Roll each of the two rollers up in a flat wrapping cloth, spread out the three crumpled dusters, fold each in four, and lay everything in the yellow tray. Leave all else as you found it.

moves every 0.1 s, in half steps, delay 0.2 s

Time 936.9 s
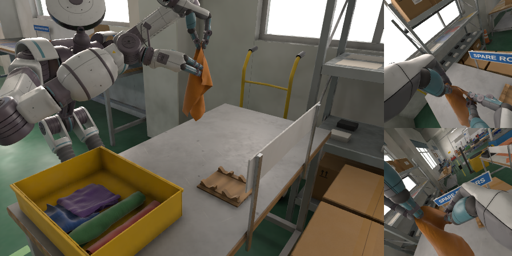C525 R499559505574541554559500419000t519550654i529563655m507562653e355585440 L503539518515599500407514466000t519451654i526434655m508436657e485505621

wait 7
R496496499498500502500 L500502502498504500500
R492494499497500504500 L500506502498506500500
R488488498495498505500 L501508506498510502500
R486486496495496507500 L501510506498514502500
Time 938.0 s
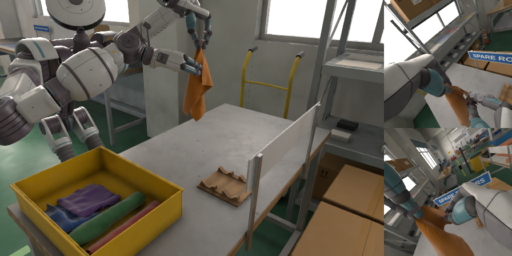C525 R498559505573542554559500419000t519550654i529563655m507562653e355585440 L503540518515599499406514468000t519451654i526434655m508436657e485505621

R485484494493496509500 L503512508496516501500
R485482494492496511500 L503514506496518501500e511510536
R483482494492496511500 L503514508496518501500
R482482496493496509500 L501514508496518501500
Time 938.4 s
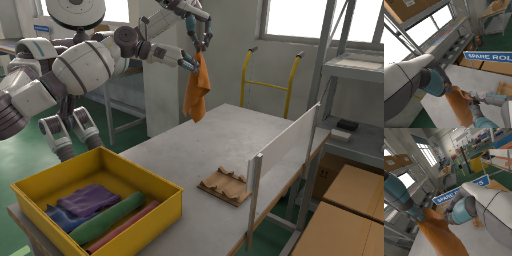C525 R495556504570548553561500421000t519551654i529563655m507563654e354581439 L503542519514599496403513477000t519451654i526434655m508435657e488507626

R484486496495496509500 L501514506496516501500
R488486496495496507500 L501510504498514502500
R492490497495496505500 L501508504498510502500
R494494497497498504500 L502504502498506502500
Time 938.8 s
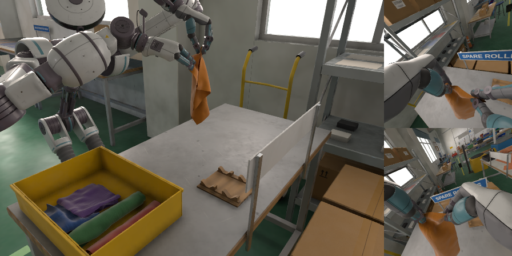C525 R492553503565555553563500422000t519551654i529563655m507563654e352575438 L503545520512599492401512489000t519451654i526434655m508435657e490510633

L500502502498504502500
R498498498500500502500
hold
hold
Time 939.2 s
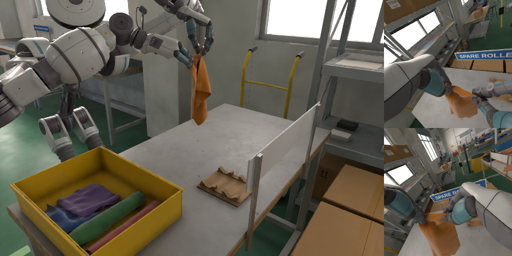C525 R491552503563557553564500423000t519551654i529563655m507563654e352572438 L503546521511599490401510493000t519451654i526434655m508435657e491512636

hold
hold
hold
hold
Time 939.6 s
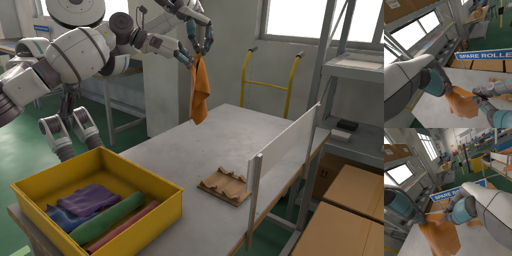C525 R491552502563557553564500423000t519551654i529563655m507563654e352572438 L503546521511599490401510493000t519451654i526434655m508435657e491512636

hold
hold
hold
hold
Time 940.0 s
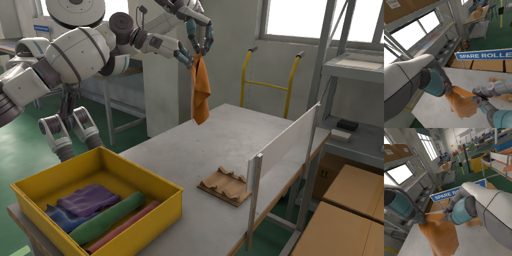C525 R491552503563557553564500423000t519551654i529563655m507563654e352572438 L503546521511599490401510493000t519451654i526434655m508435657e491512636

hold
hold
hold
hold
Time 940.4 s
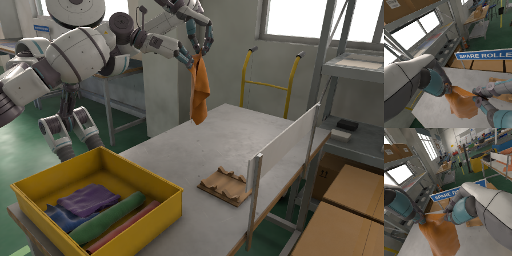C525 R491552503563557553564500423000t519551654i529563655m507563654e352572438 L503546521511599490401510493000t519451654i526434655m508435657e491512636

hold
hold
hold
hold
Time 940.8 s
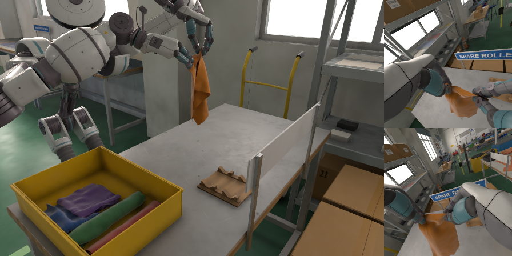C525 R491552502563557553564500423000t519551654i529563655m507563654e352572438 L503546521511599490401510493000t519451654i526434655m508435657e491512636

R500496500496496501500 L500500500498504502500
R500492500491490505500e498480500 L498502500494508503500
R500488502489484509500e500472500 L498504502487514504500
R500484502486480510500e504470501 L495506503483518504500
R500482502482476512500 L495510503483520506500
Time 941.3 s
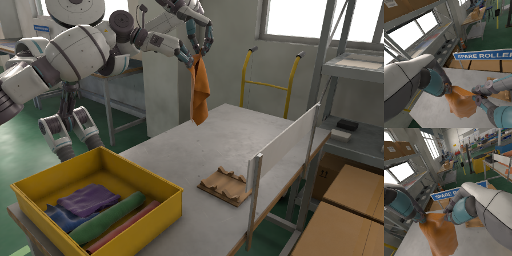C525 R491551502559561553568498426000t519551654i529563655m507563654e352570438 L503546520509599487400509497000t519451654i526434655m508435657e491513638

R502478502480474513500 L496508501481522507500e513534554
R502478502480474513500 L496506501479524507500
R500482502482474514500 L495508503479524507500
R499484504482474514500 L495512503481522509500
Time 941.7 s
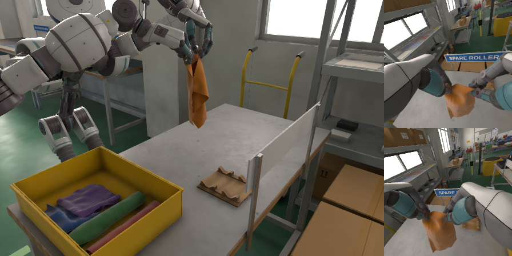C525 R490548503544572553579496439000t519551653i529563655m507563654e354564438 L501547520503596473401506511000t519451654i526434655m508435657e494519647

R502482502480474513500 L496508499479522509500
R502480502480474513500 L496510499479524509500
R502482502480474513500 L496510501479524507500
R501482504480474513500 L494510501481524509500
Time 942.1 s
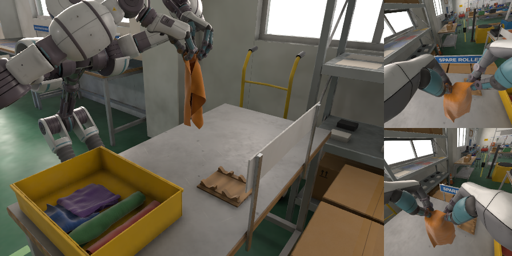C525 R489545503529582550589496454000t518551653i529563655m507563654e359557441 L500549520494592462403504524000t519451654i526434655m508435657e496528658

R501482506478474511500 L494510499480524511500
R499484506477474507500 L494510497482522512500e501536536
R499488508475476503500 L493510495484522514500e500532530
R499486508476476501500e514472512 L491508493484524516500e501534524
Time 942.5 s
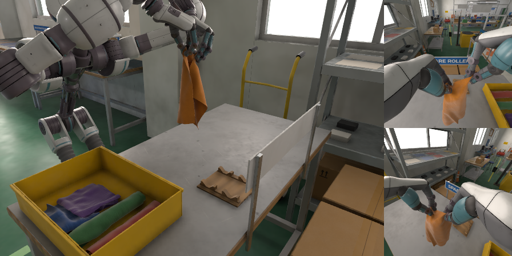C525 R489542504513590541596499472000t518551653i529563655m507564654e366551444 L498550519481586452408503540000t519451654i526434655m508435657e497538667

R499488508476476501500 L491508493484524516500
R499484510474474498500 L493506493484522516500
R499490510474476498500 L493510493486522516500
R499488508476476499500 L491510491486524516500
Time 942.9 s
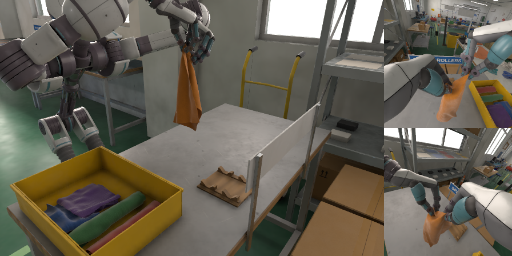C525 R488539505507596526599496490000t518551653i529563655m507564654e370545447 L496552518465577447416500554000t519451654i526434655m508435657e497544672

R499488510476476501500 L491510491484524516500
R499488510476476501500 L491508491484522516500
R499490510474476500500 L491510493486522516500
R497488510474474498500 L491510491486524516500
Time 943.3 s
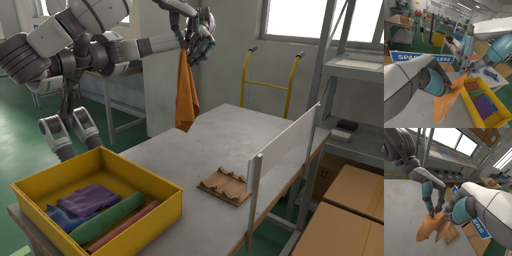C525 R488537506504600506599495510000t518551653i529563655m507564654e373541449 L493553516447566446428498569000t519451654i526434655m508435657e498552673

R497488510476474499500 L491510491486524516500e508538489
R497490508480478499500 L493510491486520514500e506534489
R497492506482482500500 L493508491488516513500
R497492506486488500500 L495508493493512509500
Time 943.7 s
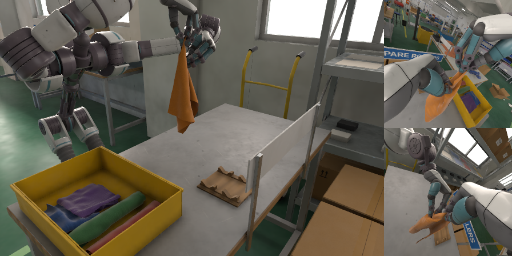C525 R487535507506599489596497529000t517551653i529562655m507564654e375538452 L490554514432554450440499580000t519451654i526434655m508435657e500560672

R499498504492492501500 L495512495495510505500
R500494502496496499500
R500496500498498500500 L498506500500502502500
hold
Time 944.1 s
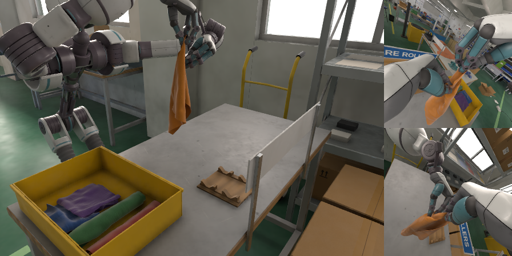C525 R487534508508598481593500537000t517551653i529562655m507564654e376535453 L489554513426547453447501585000t519451654i526434655m508435657e501565670

hold
hold
hold
hold
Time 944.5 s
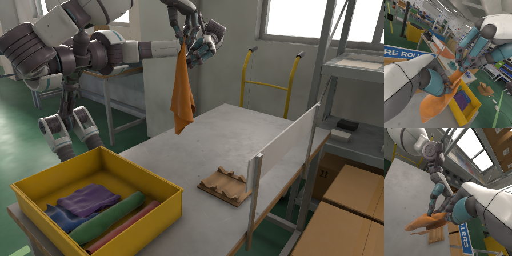C525 R487534508508598480593500537000t517551653i529562655m507564654e376535453 L489554513425546453447500585000t519451654i526434655m508435657e501565670

hold
hold
hold
hold
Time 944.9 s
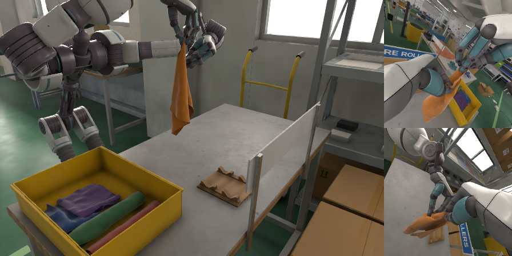C525 R487534508508598480593500537000t517551653i529562655m507564654e376535453 L489554513425546453447500585000t519451654i526434655m508435657e501565670

hold
hold
hold
hold
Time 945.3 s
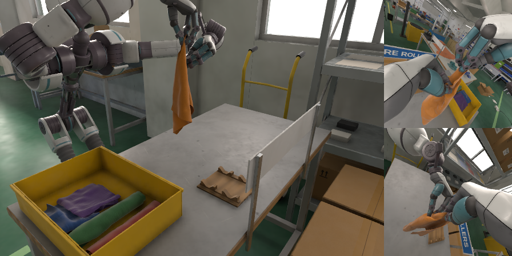C525 R487534508508598480593500537000t517551653i529562655m507564654e376535453 L489554513425546453447500585000t519451654i526434655m508435657e501565670

hold
hold
hold
hold
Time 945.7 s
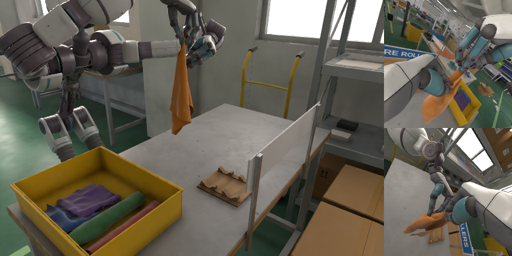C525 R487534508508598480593500537000t517551653i529562655m507564654e376535453 L489554513425546453447500585000t519451654i526434655m508435657e501565670

hold
hold
Lt506469487i503519492m499512493
Lt504485493i503507496m499502495
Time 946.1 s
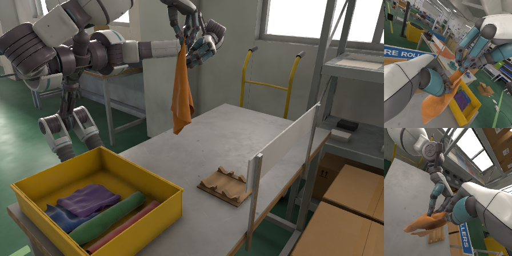C525 R487534508508598480593500537000t517551653i529562655m507564654e376535453 L489554513425546453447500585000t519451654i526434655m508435657e501565670

Lt502506498i502489500m499489497
Lt500515500i500483501m500484500
Lt501517501i500485501m500484501
Lt500511501i500493500m500492501
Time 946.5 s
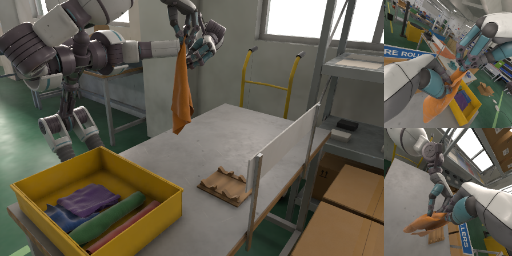C525 R487534508508598481593500537000t517551653i529562655m507564654e376535453 L489555513425547453447500585002t521452652i530428654m506430654e501566670

Lt500503500i500499500m500497500
Li500501500
hold
hold
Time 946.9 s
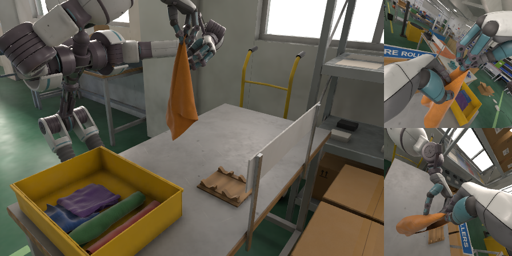C525 R487534508508598481593500537000t517551653i529562655m507564654e376535453 L489555513425547453447500585027t521466653i530418655m506418655e501566670

hold
hold
hold
hold
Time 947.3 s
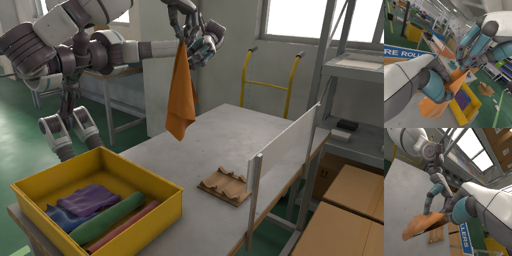C525 R487534508508598481593500537000t517551653i529562655m507564654e376535453 L489555513425547453447500585027t521466653i530418655m506418655e501565670

hold
hold
hold
hold
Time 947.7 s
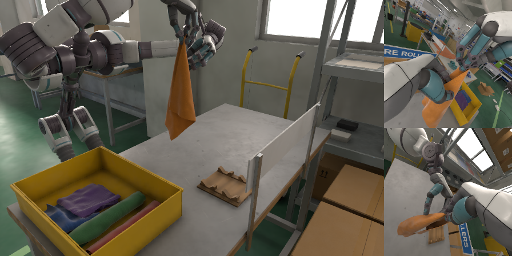C525 R487534508508598481593500537000t517551653i529562655m507564654e376535453 L489555513425547453447500585027t521466653i530418655m506418655e501565670

hold
hold
hold
hold
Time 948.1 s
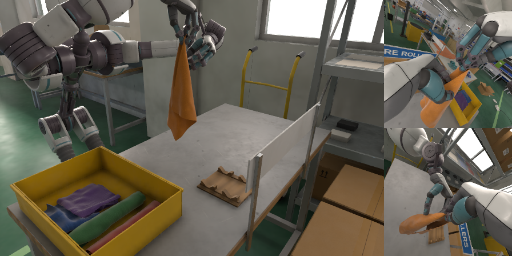C525 R487534508508598481593500537000t517551653i529562655m507564654e376535453 L489555513425547453447500585027t521466653i530418655m506418655e501565670

hold
hold
hold
hold
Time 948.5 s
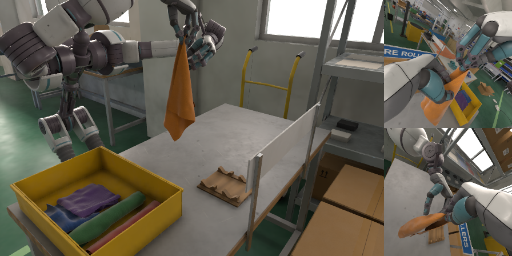C525 R487534508508598481593500537000t517551653i529562655m507564654e376535453 L489555513425547453447500585027t521466653i530418655m506418655e501565670

hold
hold
hold
hold
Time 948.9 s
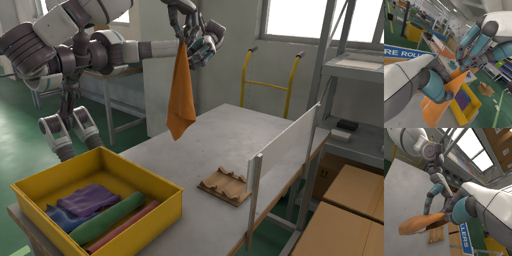C525 R487534508508598481593500537000t517551653i529562655m507564654e376535453 L489555513425547453447500585027t521466653i530418655m506418655e501565670

hold
hold
hold
hold
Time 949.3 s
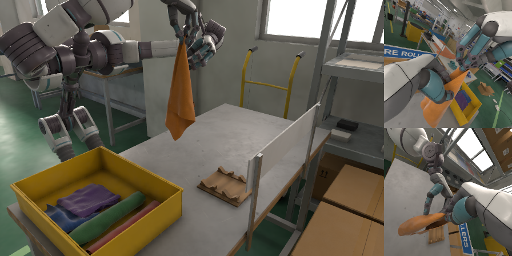C525 R487534508508598481593500537000t517551653i529562655m507564654e376535453 L489555513425547453447500585027t521466653i530418655m506418655e501565670

hold
hold
hold
hold
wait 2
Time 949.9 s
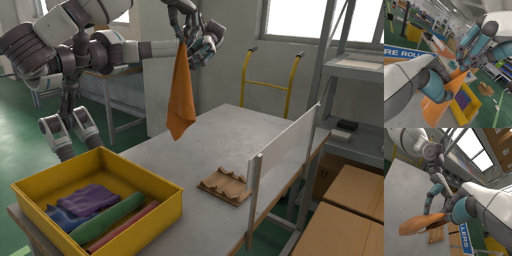C525 R487534508508598481593500537000t517551653i529562655m507564654e376535453 L489555513425547453447500585027t521466653i530418655m506418655e501565670

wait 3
R500500500500496500500 L498504500500502500500
R500500500500492500500 L494508497500504500500
R500500500500490500500 L492512497500506500500
R500500500500488500500 L490516497500508500500
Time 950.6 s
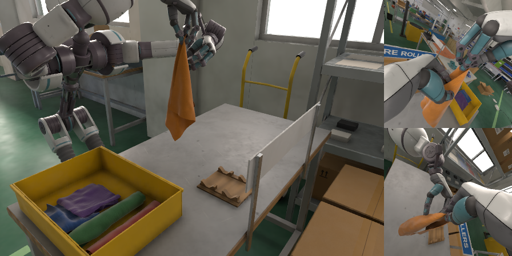C525 R487534508508598481592500539000t517551653i529562655m507564654e376535453 L489555513425547454448500585027t521466653i530418655m506418655e501566669

R500500500500486500500 L490520497500510500500
R500500500500484500500 L493524495500510502500
R500500498500484500500 L495526495500510502500
R500500498500484500500 L497530495500508502500
